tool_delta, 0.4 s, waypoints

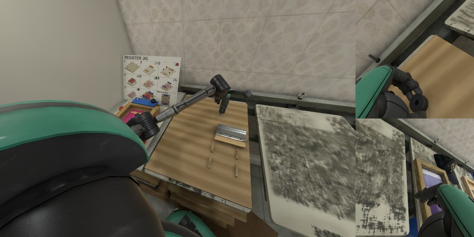R 536 335 -70, 5 100 1, 72 -4 69, 96, tips 15 -12 123, 21 106 124, 4 106 125, -13 107 122, -28 104 102. L 210 433 497, 0 100 -1, -50 -1 -86, 23, tips 15 -27 124, 24 -65 125, 5 -64 125, -10 -40 60, -21 -40 55. Base. Head 45 38. Camera 1287, -5 69 72, 100 8 0

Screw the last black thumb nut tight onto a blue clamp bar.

R500500500t500500500 L445514441500500481485t503468487i496518494m500515493r500498496l500499497 B500500500 E500500
